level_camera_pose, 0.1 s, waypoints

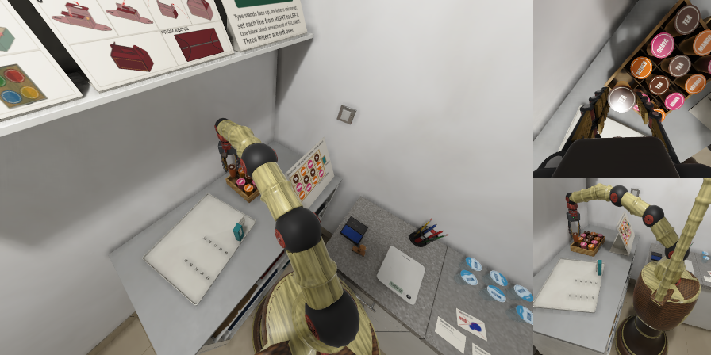R -207 767 746, -1 100 0, 100 1 2, 52. Base. Camera 1751, 0 76 65, 100 0 0
R448692437499600500600501502052 B500500500

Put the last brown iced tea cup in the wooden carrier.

R448693437500600500600500502043
